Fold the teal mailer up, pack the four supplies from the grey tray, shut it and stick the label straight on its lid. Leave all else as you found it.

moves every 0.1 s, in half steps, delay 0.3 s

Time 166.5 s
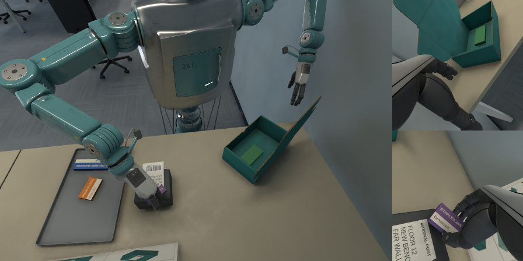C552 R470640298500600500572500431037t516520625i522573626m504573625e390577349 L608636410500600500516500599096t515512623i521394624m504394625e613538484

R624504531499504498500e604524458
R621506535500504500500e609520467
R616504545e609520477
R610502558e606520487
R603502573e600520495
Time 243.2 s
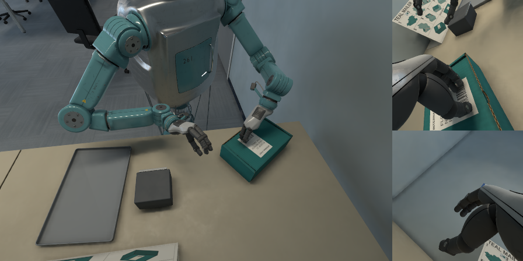C552 R506627330557547432530412464063t515508624i521585626m504586625e401615356 L552648361500600500564500577035t515480624i521429626m504431625e578616446

L549452548500486500500i500498500m500498499
L563464562500482500500t500501500
L573474571500482500500
L574476573501480502500
L576476574503480501500
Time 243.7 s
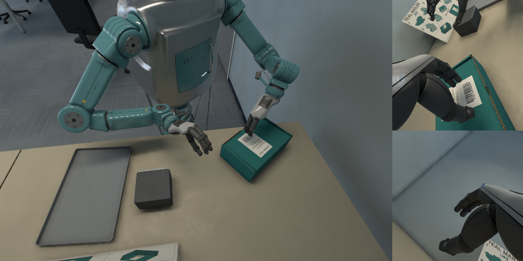C552 R506627329557547433530412464063t515508624i521585626m504586625e400614355 L558637367500600500559500581056t515488624i521418625m504417626e583613451

L576476574502480499500
L575476573500480500500
L574478573500480500500
L573478571502480499500
L569478566502482499500
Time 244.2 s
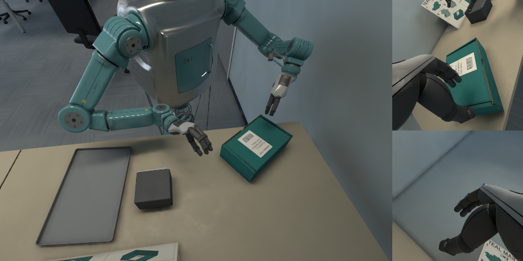C552 R506627329557547433530412464063t515508624i521585626m504586625e400614355 L579630386500600500543500590056t515489625i521418626m504418625e592611472

L552482549500486500500
L533490533500492500500
L516496515503496501500
L506498504
hold
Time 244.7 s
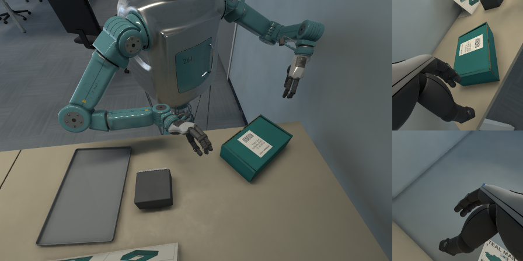C552 R507627330557547433530412464063t515508624i521585626m504586625e400614355 L597624404500600499527501596056t515489625i521418626m504418625e595605491

hold
hold
hold
hold
hold
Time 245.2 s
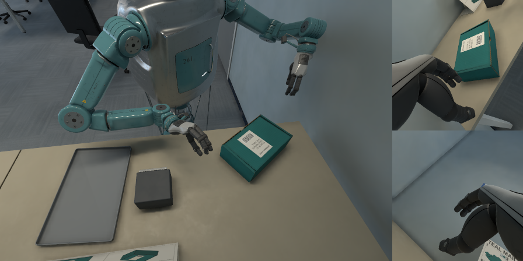C552 R506627329557547433530412464063t515508624i521585626m504586625e401615356 L599624406500600500525500597056t515489625i521418626m504418625e596604493

hold
hold
hold
hold
hold
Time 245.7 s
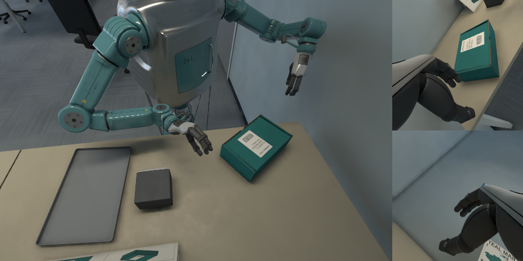C552 R506627329557547433530412464063t515508624i521585626m504586625e401615356 L599624406500600501525500597056t515489625i521418626m504418625e596604492

done
